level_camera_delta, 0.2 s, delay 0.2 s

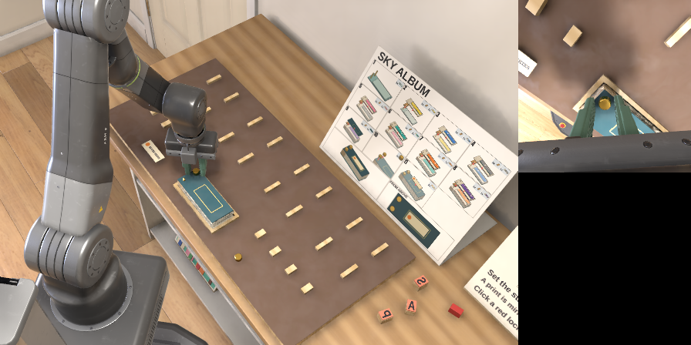R -150 1144 869, 0 100 0, 99 0 -12, 25. Base. Camera 1208, 0 80 60, 100 0 0

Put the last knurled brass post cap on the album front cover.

R501490499500500500497 B500500500
